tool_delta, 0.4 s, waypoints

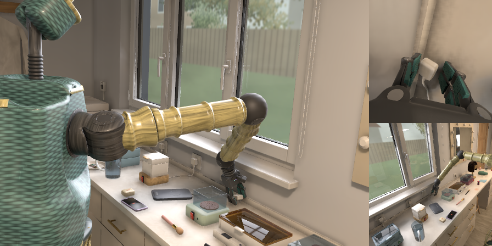R 297 744 1789, 34 91 24, -76 42 -50, 54. Camera 778, 1 21 98, 100 -5 0

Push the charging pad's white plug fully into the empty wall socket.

R512524483480499511493
